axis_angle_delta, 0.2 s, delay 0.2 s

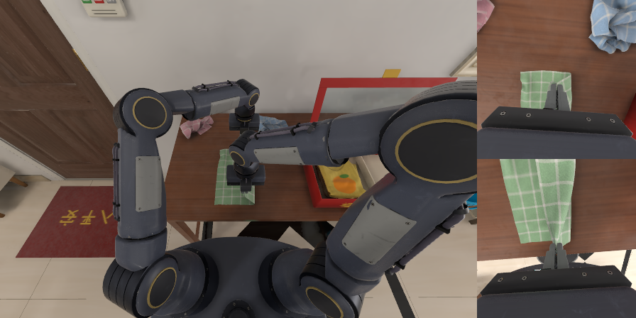R 316 -21 93, 0 0 -100, 1 -100 0, 2. L 553 -20 93, 8 0 -100, 0 -100 0, 1. Base. Head 0 54. Camera 46 0 651, 58 0 -81, 0 -100 0

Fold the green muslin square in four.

right position: -0.3 4.5 -3.3; rotation: 0.98 -0.20 -0.05 0.2; gripper: 0.1
left position: -0.2 4.7 -3.3; rotation: 0.01 1.00 -0.03 3.3; gripper: 0.0
base: 0.0 0.0 0.0
head: 0.1 0.0
